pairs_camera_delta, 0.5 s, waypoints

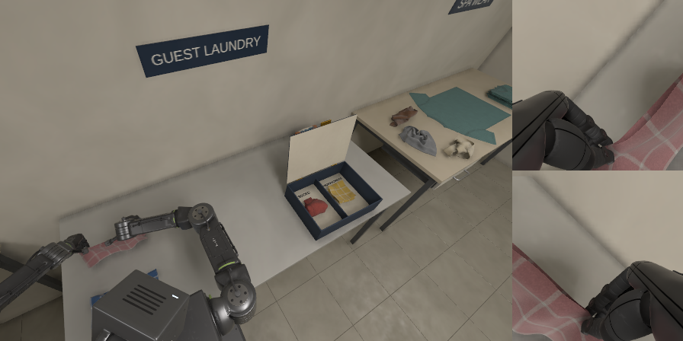R -550 268 1041, -5 63 77, -51 -68 52, 0, tips 13 31 105, 18 44 106, 4 43 106, -10 38 102, -23 40 91. L -718 325 981, -5 63 78, 36 74 -57, 0, tips 13 -31 105, 19 -42 106, 3 -40 106, -10 -38 102, -23 -39 92. Base. Camera 1116, 5 -64 -77

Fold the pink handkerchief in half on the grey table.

R: position x=+20 y=+11 z=-41 rotation rx=-0.4 ry=-0.9 rz=-1.4 thumb thumb_x=+1 thumb_y=+14 thumb_z=-5 index index_x=-1 index_y=-8 index_z=-3 middle middle_x=+0 middle_y=-4 middle_z=-2 ring ring_x=+0 ring_y=+0 ring_z=+0 little little_x=+0 little_y=+0 little_z=+0 | L: position x=+23 y=+16 z=-44 rotation rx=-0.2 ry=-0.9 rz=-1.4 thumb thumb_x=+1 thumb_y=-14 thumb_z=-4 index index_x=-1 index_y=+7 index_z=-3 middle middle_x=+0 middle_y=+3 middle_z=-2 ring ring_x=+0 ring_y=+0 ring_z=+0 little little_x=-1 little_y=-1 little_z=+0
